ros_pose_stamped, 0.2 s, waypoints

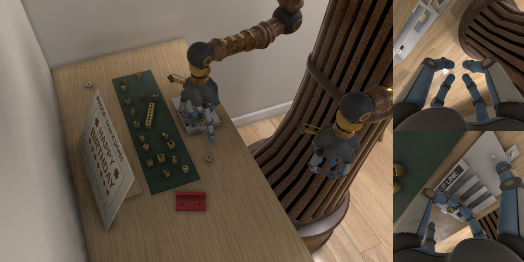R 444 -147 849, 0 0 -100, -100 7 0, 11, tips 0 -15 163, 116 0 177, 0 16 164, -121 0 175. L 176 240 874, 0 0 -100, -1 -100 0, 34, tips 0 27 179, 27 0 179, 0 -27 178, -27 0 179. Base. Camera 826 638 1844, -27 -57 -78, -91 42 0
right_pose: {position: {x: 0.4443, y: -0.1473, z: 0.8494}, orientation: {x: 0.683, y: -0.730, z: 0.000, w: 0.000}}
right_gripper: {position: 0.0107}
right_thumb: {thumb_x: 0.0000, thumb_y: -0.0147, thumb_z: 0.1635}
right_index: {index_x: 0.1161, index_y: 0.0001, index_z: 0.1772}
right_middle: {middle_x: 0.0004, middle_y: 0.0156, middle_z: 0.1637}
right_ring: {ring_x: -0.1210, ring_y: 0.0000, ring_z: 0.1753}
left_pose: {position: {x: 0.1764, y: 0.2404, z: 0.8740}, orientation: {x: 1.000, y: -0.004, z: 0.001, w: 0.001}}
left_gripper: {position: 0.0339}
left_thumb: {thumb_x: 0.0000, thumb_y: 0.0269, thumb_z: 0.1788}
left_index: {index_x: 0.0265, index_y: 0.0000, index_z: 0.1786}
left_middle: {middle_x: 0.0000, middle_y: -0.0266, middle_z: 0.1785}
left_ring: {ring_x: -0.0271, ring_y: 0.0001, ring_z: 0.1793}
base: {forward: 0.0000, left: 0.0000, turn_left: 0.000}

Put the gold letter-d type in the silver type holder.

right_pose: {position: {x: 0.4449, y: -0.1449, z: 0.8472}, orientation: {x: 0.683, y: -0.730, z: 0.000, w: 0.000}}
right_gripper: {position: 0.0000}
right_thumb: {thumb_x: 0.0000, thumb_y: -0.0020, thumb_z: 0.1532}
right_index: {index_x: 0.1160, index_y: 0.0001, index_z: 0.1773}
right_middle: {middle_x: -0.0005, middle_y: -0.0035, middle_z: 0.1486}
right_ring: {ring_x: -0.1205, ring_y: 0.0000, ring_z: 0.1757}
left_gripper: {position: 0.0345}
left_thumb: {thumb_x: 0.0000, thumb_y: 0.0271, thumb_z: 0.1786}
left_index: {index_x: 0.0267, index_y: 0.0000, index_z: 0.1786}
left_middle: {middle_x: 0.0000, middle_y: -0.0273, middle_z: 0.1788}
left_ring: {ring_x: -0.0274, ring_y: 0.0000, ring_z: 0.1788}
base: {forward: 0.0001, left: 0.0001, turn_left: 0.000}
